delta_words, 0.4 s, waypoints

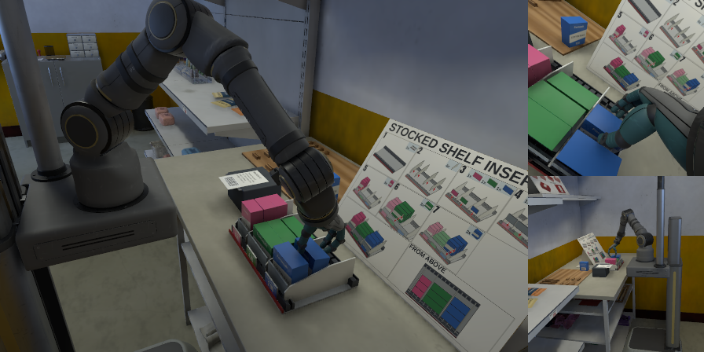R 106 412 537, -26 95 16, 89 18 42, 41, tips 13 12 105, 18 66 106, 4 65 105. Base. Camera 495, 1 44 90, 100 -3 0

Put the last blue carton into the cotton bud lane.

R right 10 up 30 away 50 tipnear 1 ccw 13 tipright 2 open 6t500497500i500504500m500504500 B500499500
